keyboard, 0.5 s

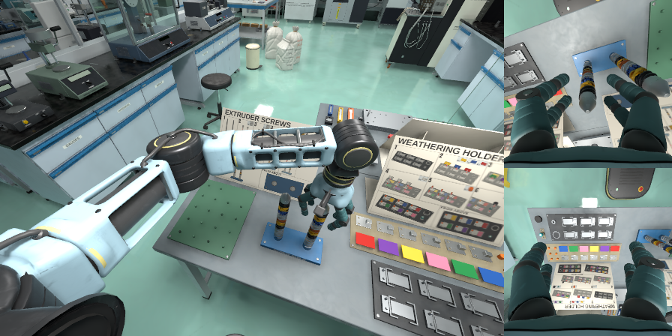R 501 255 72, 0 100 0, -95 0 32, 112, tips 19 -66 131, 19 66 131, -19 66 131, -19 -66 131. L 172 449 277, 0 100 0, -82 0 58, 51, tips 19 33 131, 19 -34 131, -19 -33 131, -19 33 131. Base. Head 19 46. Camera 687, 0 72 70, 100 0 0

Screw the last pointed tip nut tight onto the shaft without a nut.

L> d19 f1 w3 q64 x1
